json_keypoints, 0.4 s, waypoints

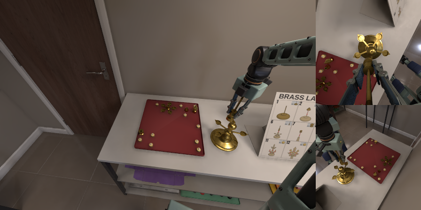R 548 -9 243, 0 1 -100, -62 -78 0, 27. Camera -4 166 727, 66 27 -70, 38 -93 0
{"arm": {"points": [547.8, -9.5, 362.7, 562.2, 9.7, 242.8, 532.9, -27.2, 242.6]}}

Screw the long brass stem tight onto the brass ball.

{"arm": {"points": [552.7, -38.8, 364.0, 557.0, -29.5, 244.0, 548.3, -47.6, 244.0]}}
